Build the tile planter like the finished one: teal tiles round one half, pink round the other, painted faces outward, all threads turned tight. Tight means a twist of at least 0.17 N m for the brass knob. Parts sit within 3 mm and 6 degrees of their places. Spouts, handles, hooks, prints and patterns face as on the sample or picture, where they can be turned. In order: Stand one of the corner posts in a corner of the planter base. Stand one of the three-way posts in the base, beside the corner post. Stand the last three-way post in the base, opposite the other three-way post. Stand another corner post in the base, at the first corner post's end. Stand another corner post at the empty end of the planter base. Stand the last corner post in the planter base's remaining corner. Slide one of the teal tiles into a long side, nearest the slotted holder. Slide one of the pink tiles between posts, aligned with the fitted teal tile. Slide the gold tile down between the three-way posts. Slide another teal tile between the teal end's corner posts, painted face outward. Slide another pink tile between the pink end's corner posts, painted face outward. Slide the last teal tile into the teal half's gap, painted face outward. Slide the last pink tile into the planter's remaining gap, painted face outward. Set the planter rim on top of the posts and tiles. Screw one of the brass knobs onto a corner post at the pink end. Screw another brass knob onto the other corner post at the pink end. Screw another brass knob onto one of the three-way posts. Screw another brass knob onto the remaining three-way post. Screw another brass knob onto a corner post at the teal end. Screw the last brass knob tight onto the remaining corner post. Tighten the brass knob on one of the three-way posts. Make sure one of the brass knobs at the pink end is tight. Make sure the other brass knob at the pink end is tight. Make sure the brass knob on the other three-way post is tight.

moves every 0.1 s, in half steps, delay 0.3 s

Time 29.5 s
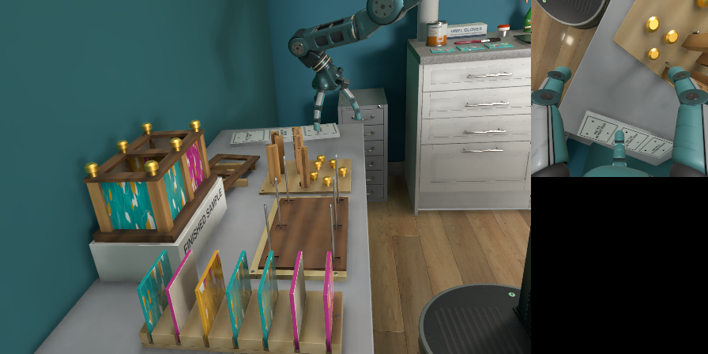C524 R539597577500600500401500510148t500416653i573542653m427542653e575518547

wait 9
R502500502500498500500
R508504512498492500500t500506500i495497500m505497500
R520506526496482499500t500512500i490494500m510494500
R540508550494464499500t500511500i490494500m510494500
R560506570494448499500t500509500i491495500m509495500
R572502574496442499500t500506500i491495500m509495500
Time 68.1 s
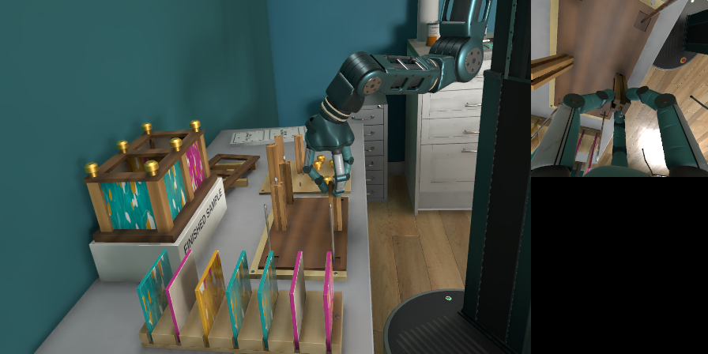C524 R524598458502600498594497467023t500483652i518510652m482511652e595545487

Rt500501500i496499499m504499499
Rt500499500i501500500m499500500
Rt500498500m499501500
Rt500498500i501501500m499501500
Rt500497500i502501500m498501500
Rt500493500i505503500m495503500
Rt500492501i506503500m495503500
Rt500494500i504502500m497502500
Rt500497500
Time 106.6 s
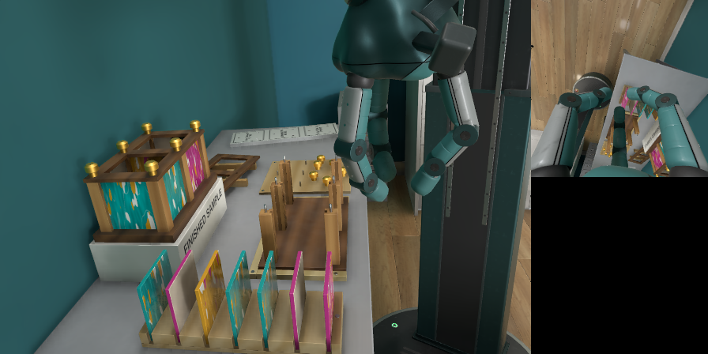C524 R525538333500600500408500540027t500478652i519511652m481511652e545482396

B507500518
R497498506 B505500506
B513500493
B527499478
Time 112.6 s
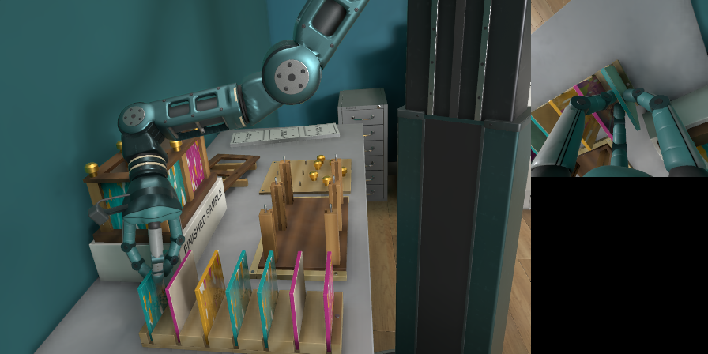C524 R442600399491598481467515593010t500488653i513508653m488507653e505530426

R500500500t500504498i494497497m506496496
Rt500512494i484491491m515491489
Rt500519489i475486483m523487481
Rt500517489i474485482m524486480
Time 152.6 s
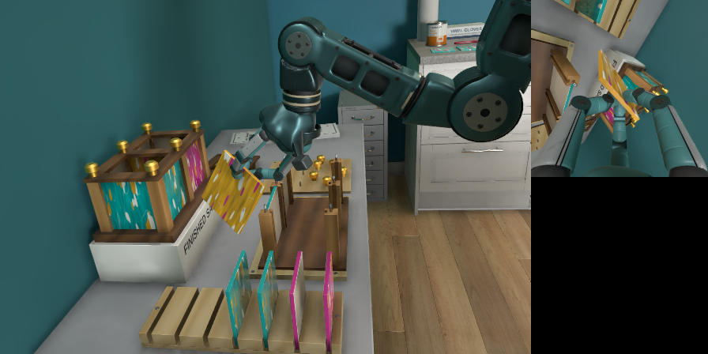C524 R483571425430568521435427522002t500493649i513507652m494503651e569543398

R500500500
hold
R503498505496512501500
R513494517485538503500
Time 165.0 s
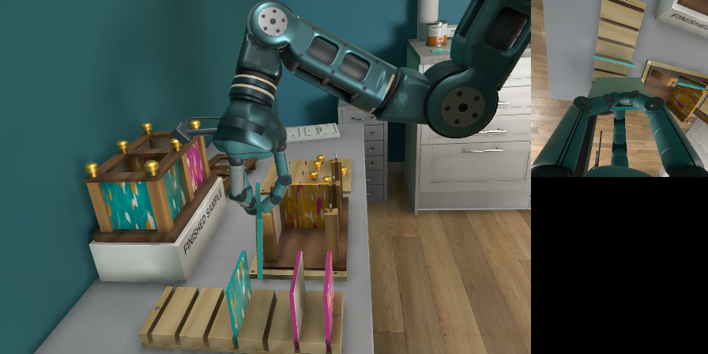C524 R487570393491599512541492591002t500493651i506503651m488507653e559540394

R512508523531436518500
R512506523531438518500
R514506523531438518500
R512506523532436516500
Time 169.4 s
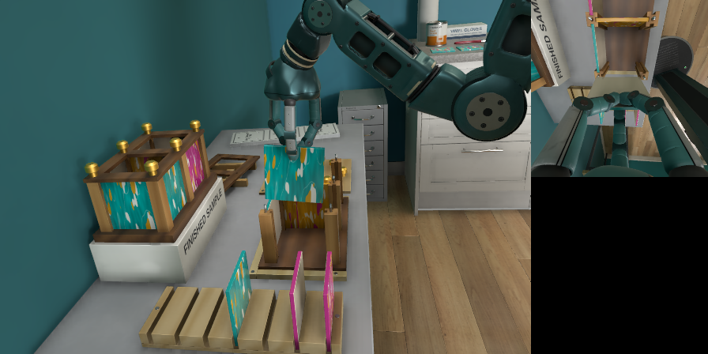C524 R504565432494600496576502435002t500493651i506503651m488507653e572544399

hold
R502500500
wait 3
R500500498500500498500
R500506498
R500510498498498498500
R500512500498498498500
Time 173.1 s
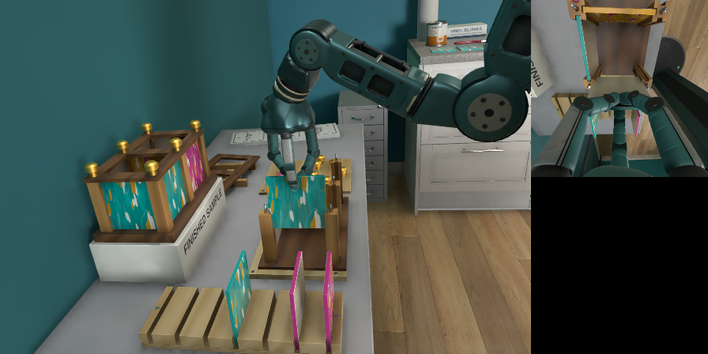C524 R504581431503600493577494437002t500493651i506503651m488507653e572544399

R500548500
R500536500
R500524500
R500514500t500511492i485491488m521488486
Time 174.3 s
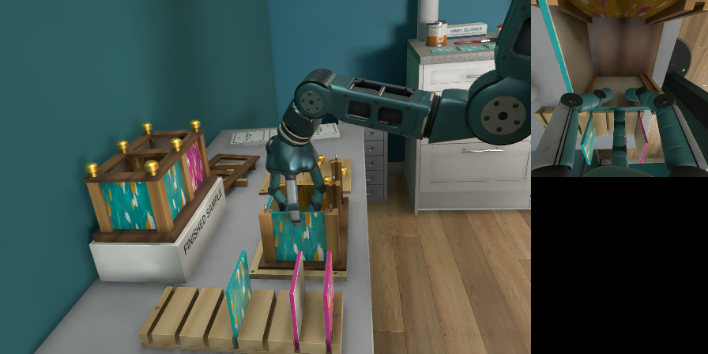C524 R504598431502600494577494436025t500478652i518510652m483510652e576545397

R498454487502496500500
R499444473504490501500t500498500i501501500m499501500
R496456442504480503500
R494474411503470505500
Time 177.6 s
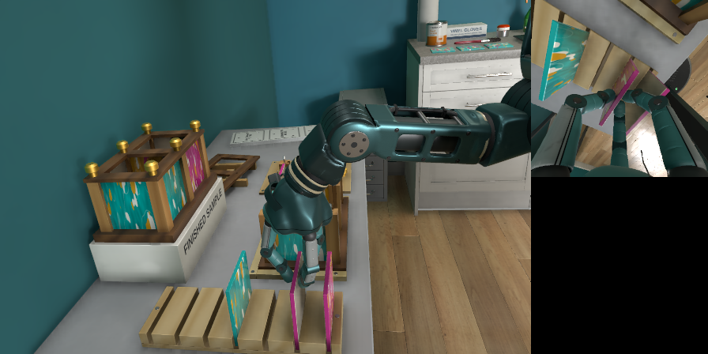C524 R501600388496600500598504481010t500484653i511506652m491505654e587546389

Rt500522487i478488483m524486479
Rt500522487i478487483m524486480
hold
Ri479488484
hold
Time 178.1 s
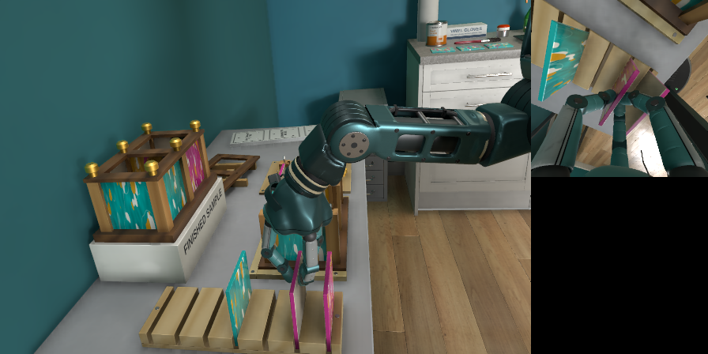C524 R501600388496600500598504481002t500486652i506503650m494503652e587547389

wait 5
R500484500
R500466500
R498436500
R500412500
R500396500
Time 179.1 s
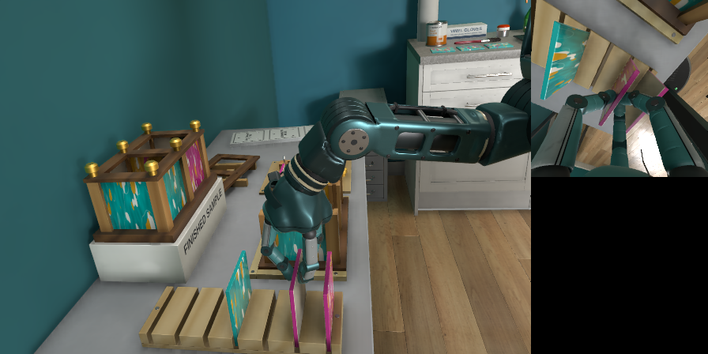C524 R501598388496600500598504481002t500486652i506503650m494503652e587546389

R501396504500502500500
R503404529500516500500
R507416560498534500500
R512440600498550498500
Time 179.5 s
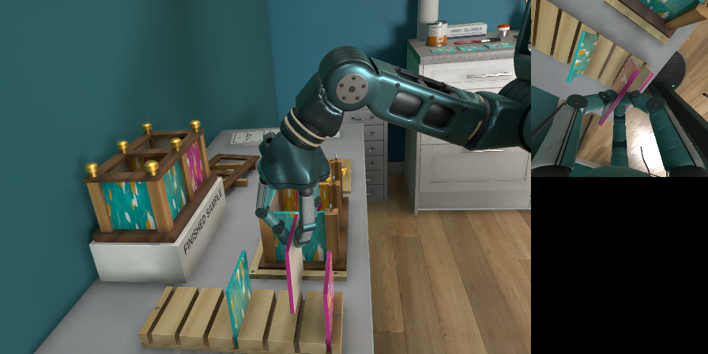C524 R501580388495600500598505481002t500486652i506503650m494503652e584546389

R517464629501560496500
R519480644502566498500
R520486648502566498500
R520490648502562498500
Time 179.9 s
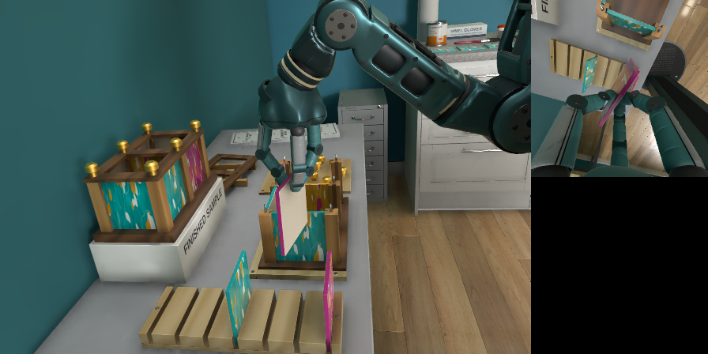C524 R503565403496600500590504456002t500486652i506503650m495503652e577545390

R520490648502560500500
R520492646502560500500
R522492648502562500500
R522494648502560502500
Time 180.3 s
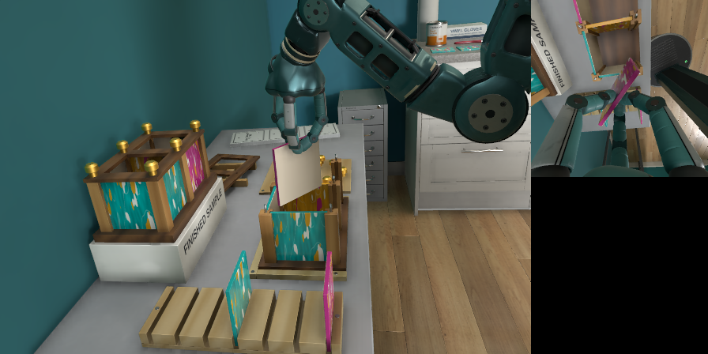C524 R507562433497600502561504421002t500486652i506503650m495503652e571543397

R522494646504558503500
R522500634503556505500
R521504622503554505500
R516514592501544504500
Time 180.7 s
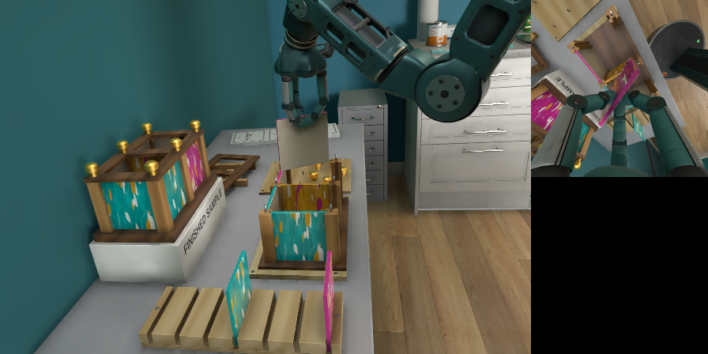C524 R511561463497600503523504403002t500486652i506503650m495503652e564539410

R510518567502534502500
R506520536502520500500
R501514514502510500500
R500508502
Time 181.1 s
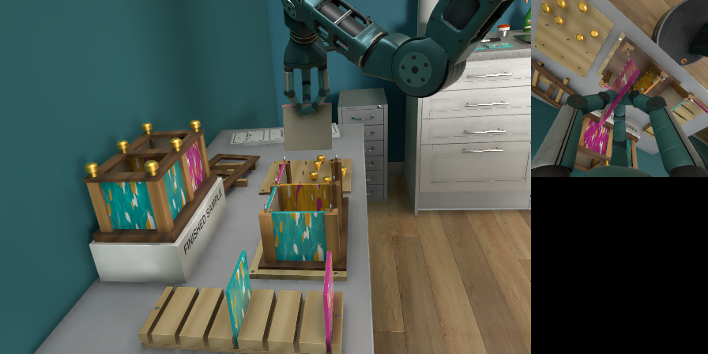C524 R515563486496600504488504401002t500486652i506503650m495503652e559532422

R500502500
hold
hold
hold
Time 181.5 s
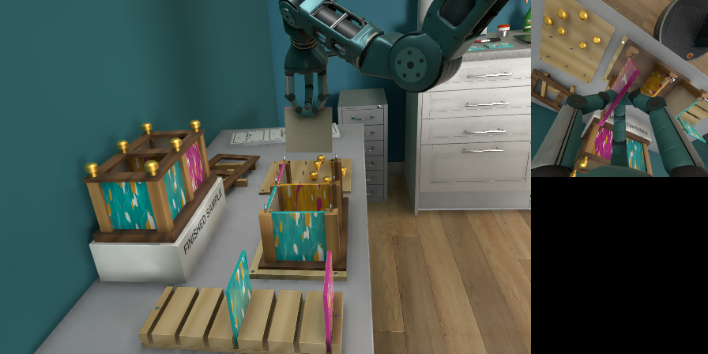C524 R516565489496600505481504402002t500486652i506503650m495503652e558531425

R500502500
R500504500
R500508500
R500508500
R500510498
R500510498
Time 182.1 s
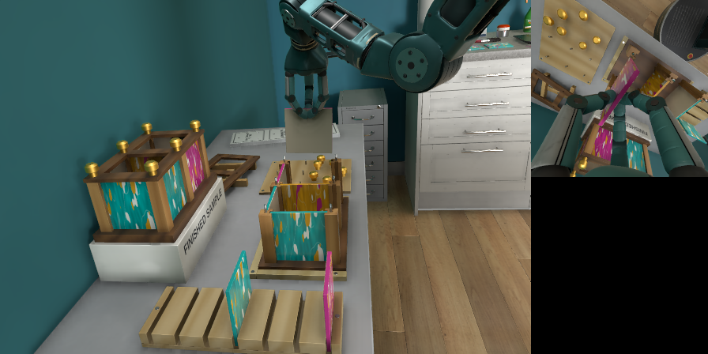C524 R516566489496600505481504402002t500486652i506503650m495503652e559531425

R498510498
R498508500500498502500
R500508500
R502508500
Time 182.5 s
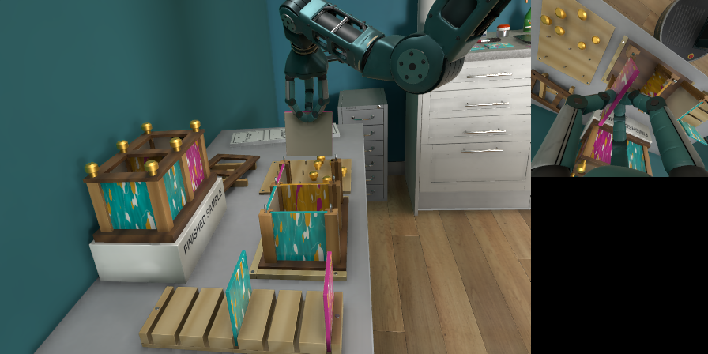C524 R515568489496600505481504402002t500486652i506503650m495503652e559532424

R502508500
R500506500
hold
R502500498
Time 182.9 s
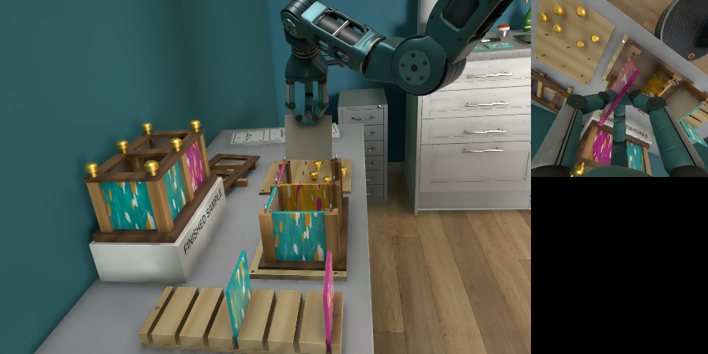C524 R515570489495600505482504402002t500486652i506503650m495503652e560532424

R504500499
R506500499
R504500501
R502504500
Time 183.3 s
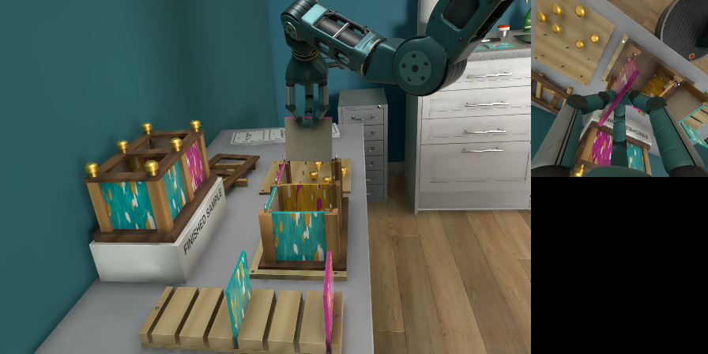C524 R515571489495600505482504402002t500486652i506503650m495503652e560532423

R500508500500500498500
R498508500
R496506499498500498500
hold
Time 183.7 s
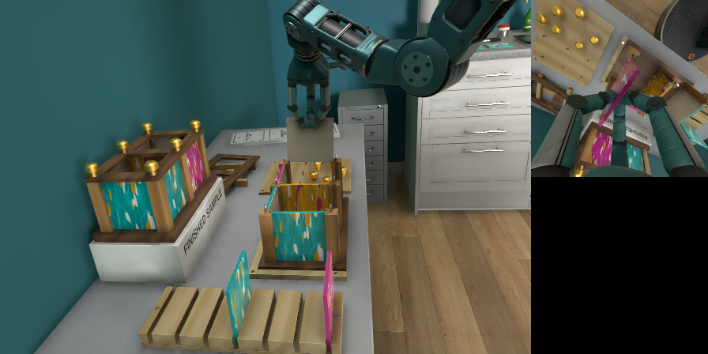C524 R516571489495600505482504402002t500486652i506503650m495503652e560533423

hold
hold
R498504500501500496500
R494510501
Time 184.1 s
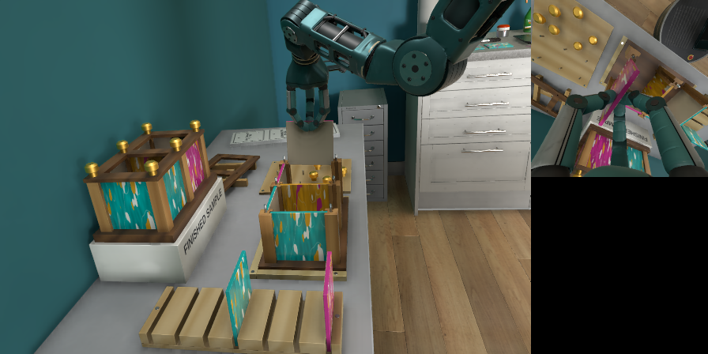C524 R516573489497600504482504402002t500486652i506503650m495503652e560532423

R492518501499500494500
R494528501
R498542502
R500556500
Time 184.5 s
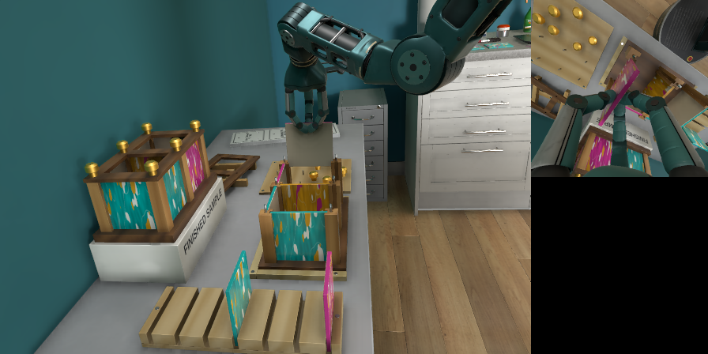C524 R515574489498600504482504402002t500486652i506503650m495503652e559532424

R502562498
R500562498
R500558500
R500548500
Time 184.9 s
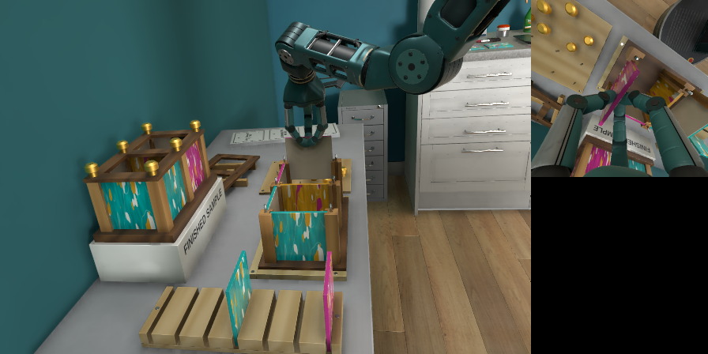C524 R514584489500600504482504402002t500486652i506503650m495503652e558531424

R500534500
R500522500t500517491i484491488m519489486
R500512500t500506498i494497497m507496496
R500508500t500499500i501500500m499500500
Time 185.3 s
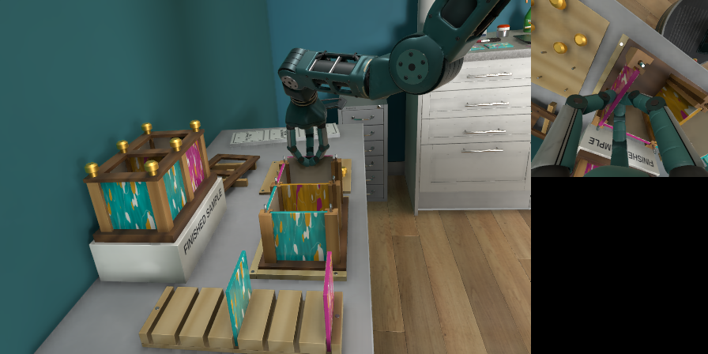C524 R515596489500600504482504402002t500486652i506503650m495503652e558532424

Rt500499500
Rt500499499i501501499m499501499
Rt500498499i502501499m498501499
Rt500495500i506503501m493504500
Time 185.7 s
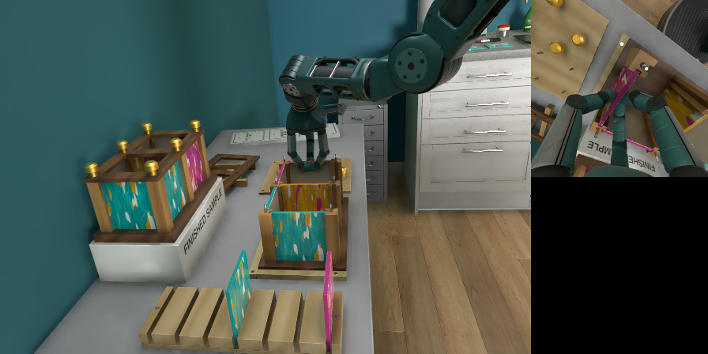C524 R514598489500600504482504402005t500484653i507504650m493504652e558531424

Rt500494500i508505502m489507501
Rt500496500i508504502
Rt500501500i505503502m495503501
R500488500
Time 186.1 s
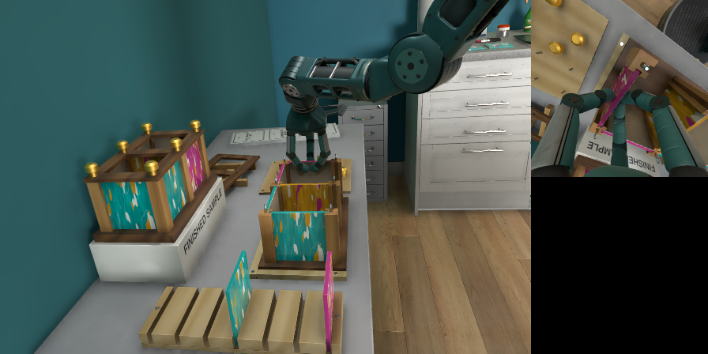C524 R514598489500600504482504402013t500480652i511506650m489506651e558531424

R500472498
R494450489500498498500
R487434471501496496500t500498500i502501500m499501500
R470440431499490496500
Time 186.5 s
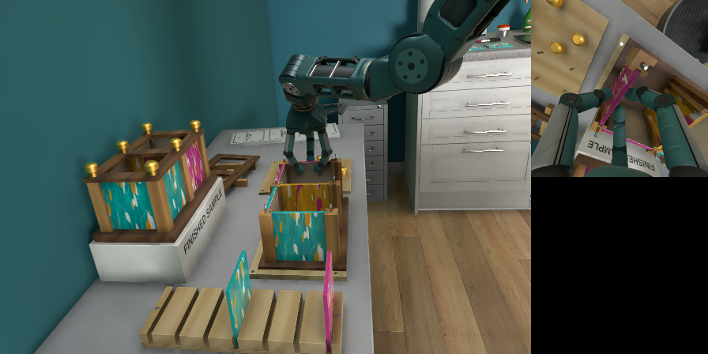C524 R514597489500600504482504402024t500479652i517510652m482510653e558531424

R453462392497484493500i502501500
R442482370495482493500
R439492365495482495500
R441500365494480497500
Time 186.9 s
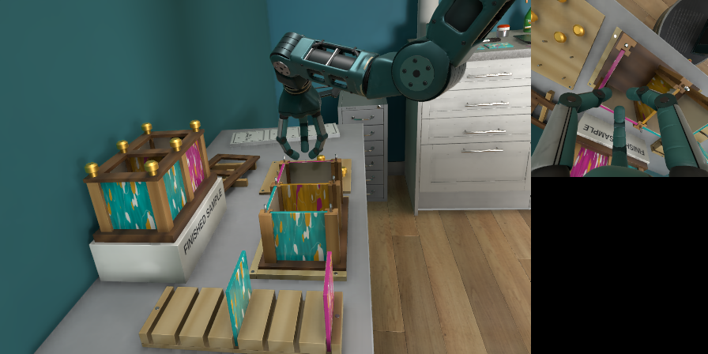C524 R510585479502600504487504401027t500478653i518511652m481511653e558533420

R441504363496480497500
R441506363496480499500
R443506364496480499500
R443504364494480499500
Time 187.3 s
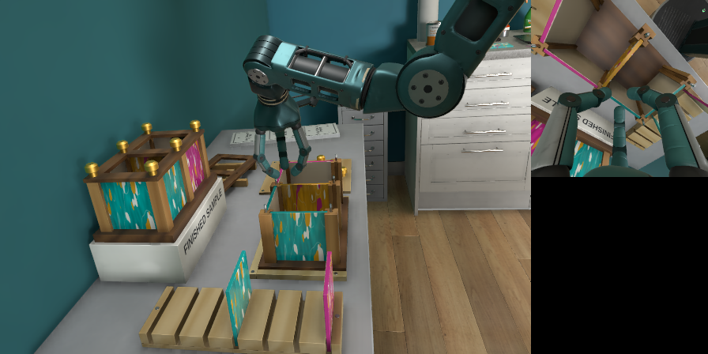C524 R498584451505600502501502400028t500477653i519511653m481511653e556536408

R443506366494480499500
R443508366496478501500
R447514368496478501500
R455522388496480501500
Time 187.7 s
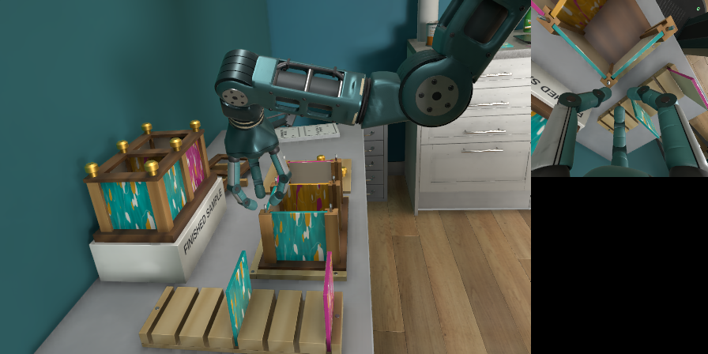C524 R486585423506600501515500401028t500477653i519511653m481511653e551535397

R467528415498484502500
R481528450498490502500
R492524478
R498516498
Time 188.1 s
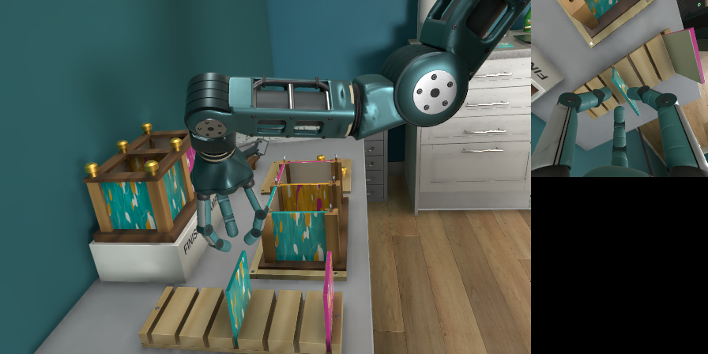C524 R476589398506600500530498405028t500477653i519511653m481511653e544531387

hold
hold
hold
hold
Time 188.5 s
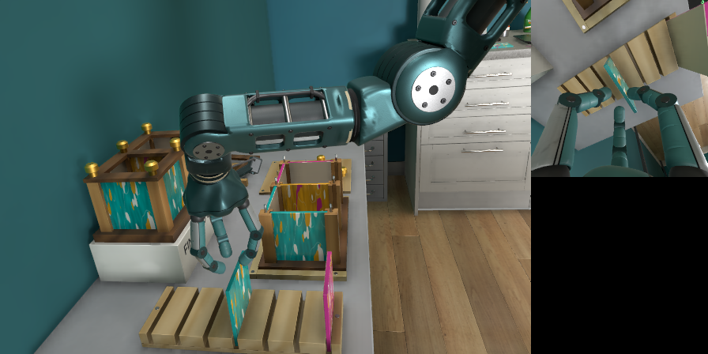C524 R474593393505600499533498406028t500477653i519511653m481511653e542530384

R502506500
R502514500t500503500i497499500m503498500
R502526500500498502500t500505500i496497500m505497500
R500532500t500505500
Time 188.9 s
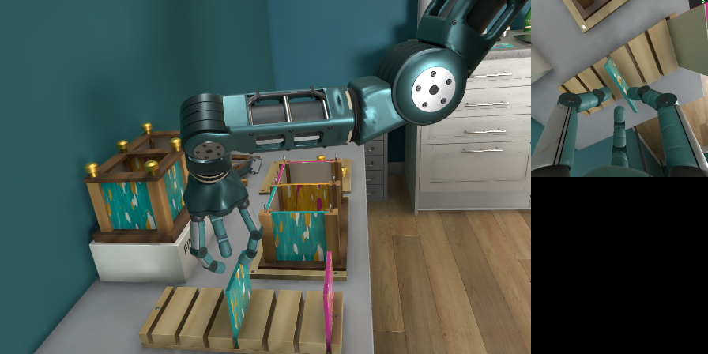C524 R474593393505600499533498406028t500477653i519511653m481511653e543530384

R500530500500500500500t500505500i495497500m505497500
R500520500t500505500i495497500m505497500
R500510500t500505500i495497500m505497500
Rt500505500i495497500m505497500
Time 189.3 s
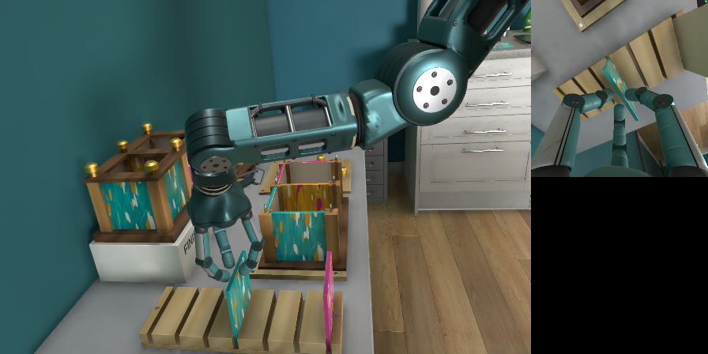C524 R474598393504600499534498406018t500482653i515509653m485508653e543530384

Rt500501500i500500499m506497499
Rm506496499
Rt500502499i496497498m503498498
Rt500510495i485491493m512493492
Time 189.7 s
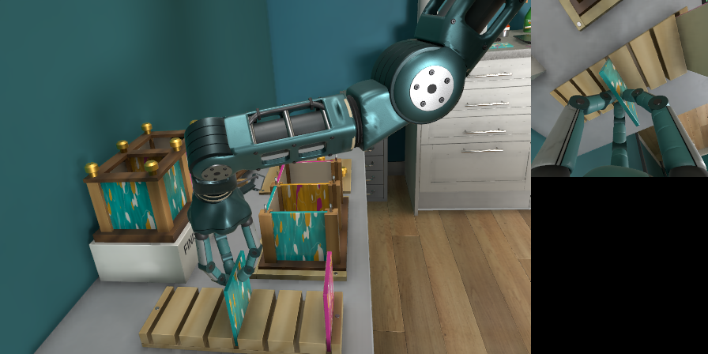C524 R474600393505600499533498406010t500487653i512507654m489506654e542529384

Rt500517491i475486486m521488485
Rt500520488i470483479m526485479
R500498500
R500486500i471483478
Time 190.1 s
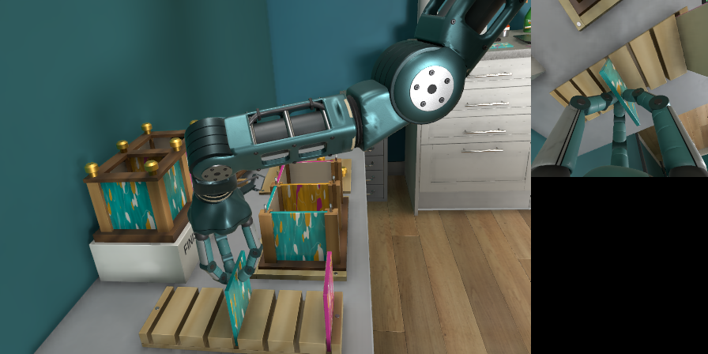C524 R474600393505600499533498406005t500491651i512507653m492504652e542529384

R498468500t500516490i471483479m524486481
R498440500
R500416500
R502400500
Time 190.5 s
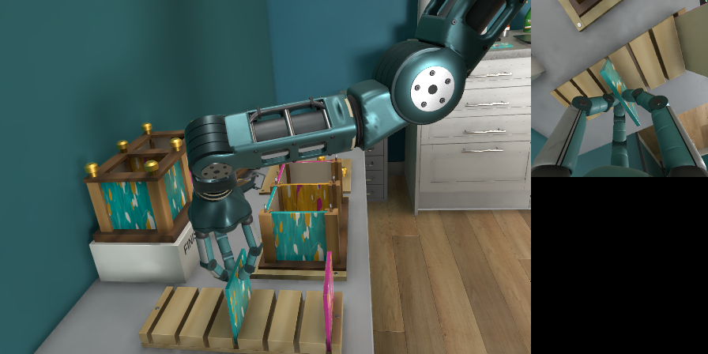C524 R474599393505600499533498406002t500493650i512507653m494503652e542530384

R504398503
R512404512
R525416529500498500500
R548440551
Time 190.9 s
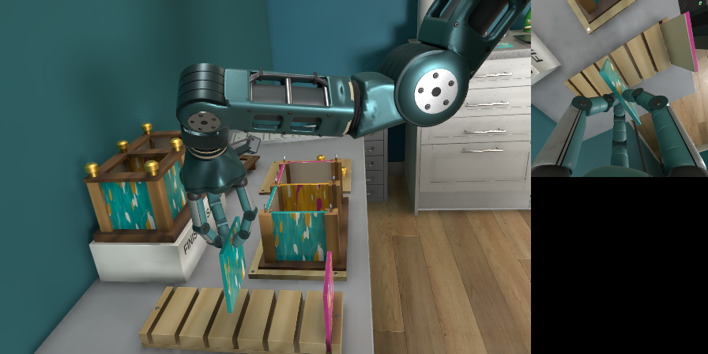C524 R474581393504600499533498406002t500493650i512507653m494503652e543530384

R564462571502500498500
R573478580
R574482583
R575486581502502498500
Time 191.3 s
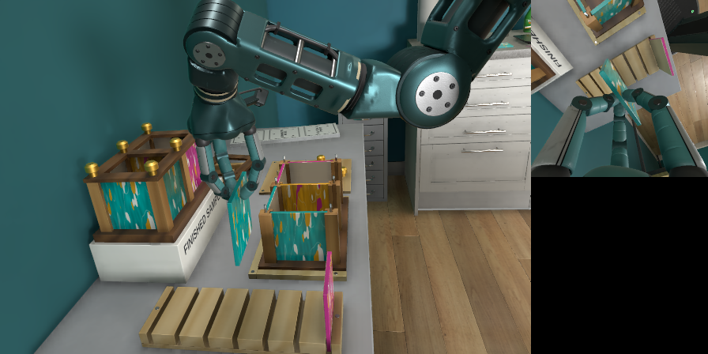C524 R481566401504600499534498406002t500493650i512507653m494503652e545532387

R575488579
R575492579505500497500
R575494579505500497500
R572496576505502497500
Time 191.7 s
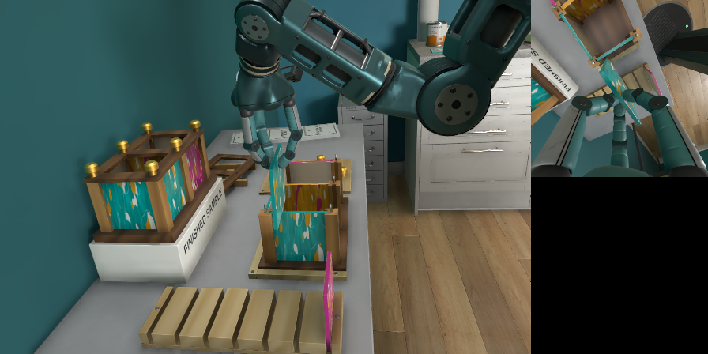C524 R497563418504600500533499406002t500493650i512507653m494503652e555538393

R568500571504502499500
R556508559
R541516542
R524516525502498498500
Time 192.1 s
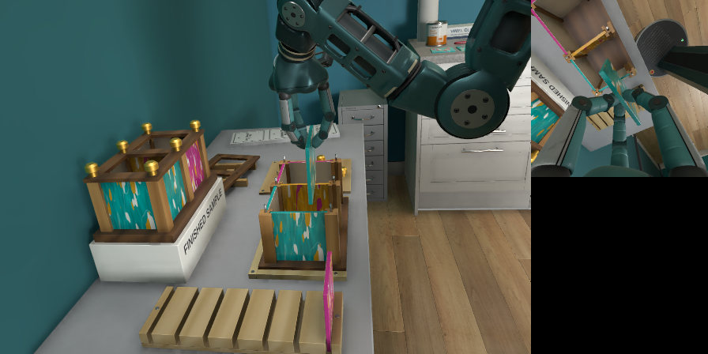C524 R512561434506600503532501405002t500493650i512507653m494503652e565541398

R510514510
R502508502
hold
hold
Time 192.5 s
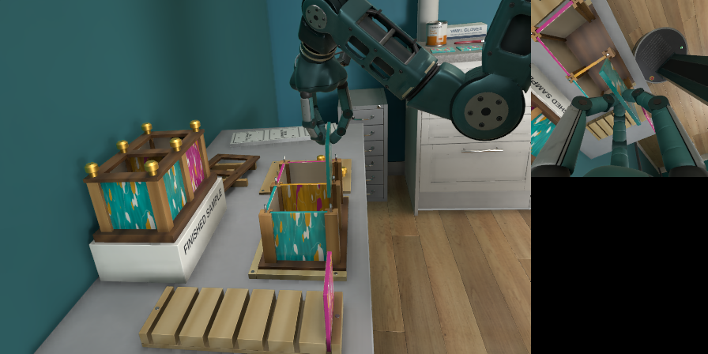C524 R520564442506600504533502406002t500493650i512507653m494503652e572543400

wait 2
R500502500
R500506500498502500500
R502510500
R502510500498502500500
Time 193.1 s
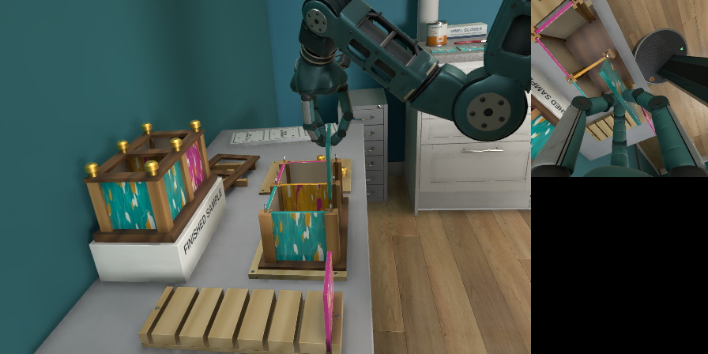C524 R520565442506600505533502406002t500493650i512507653m494503652e572544399

R502512500498502500500
R502512500498502500500
R502510500498502500500
R500510500
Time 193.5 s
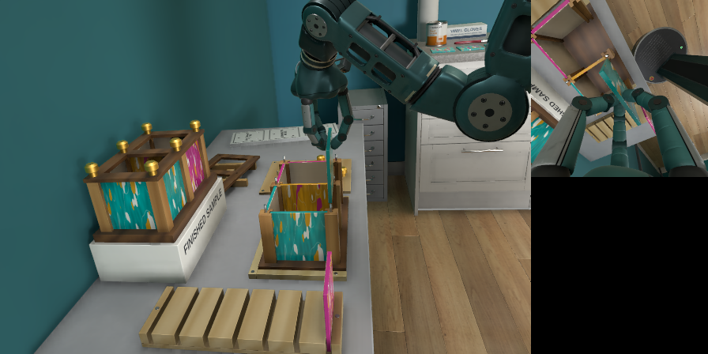C524 R520567442506600503532501405002t500493650i512507653m494503652e573544399

R500508500
R500506500
R500504500
R500502498
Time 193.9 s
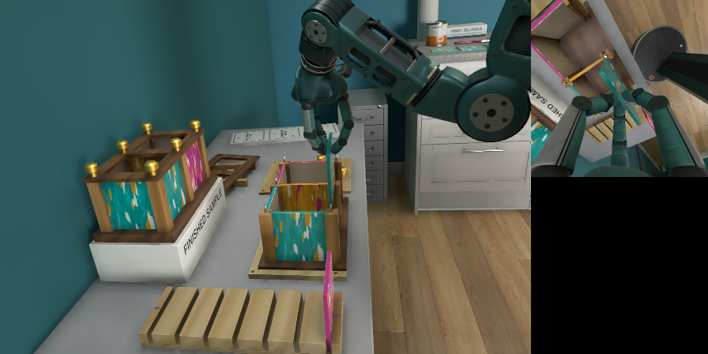C524 R520570442507600502531500405002t500493650i512507653m494503652e574544399

R499500496
R499500494
hold
R500504498
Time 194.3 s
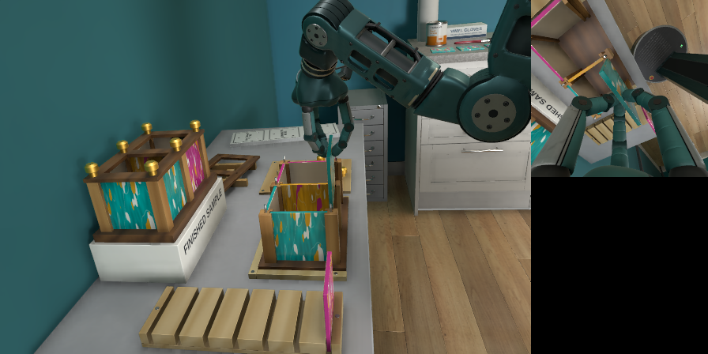C524 R520571442507600502531500405002t500493650i512507653m494503652e574544399

R500506500
R500508502498500500500
R500508502496500499500
R500504502
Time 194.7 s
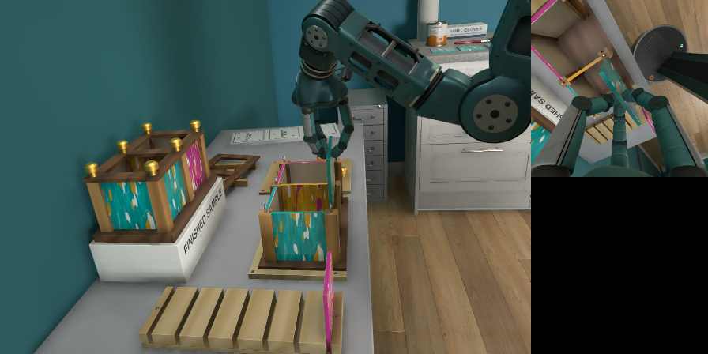C524 R520571441507600502531500405002t500493650i512507653m494503652e574544398

hold
hold
R502504502498500502500
R503510507496500501500
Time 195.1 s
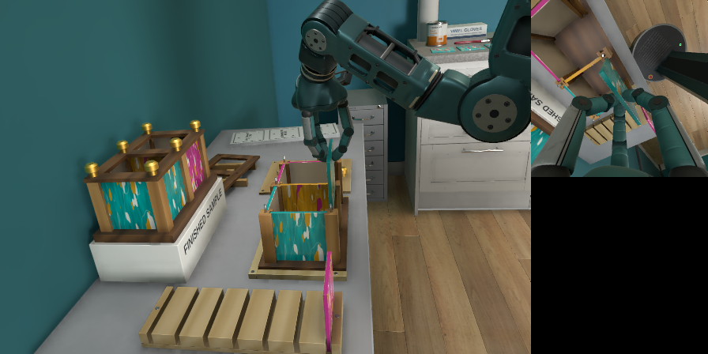C524 R520573441507600500531498405002t500493650i512507653m494503652e574544399

R503520509494500501500
R501528506496500501500
R502542502
R500554500
R500562500
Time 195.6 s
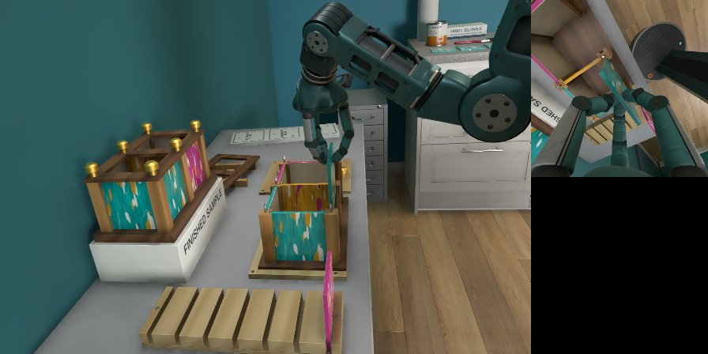C524 R520575442506600498531496405002t500493650i512507653m494503652e575544399

R500564500
R500558500
R500548500
R500534500
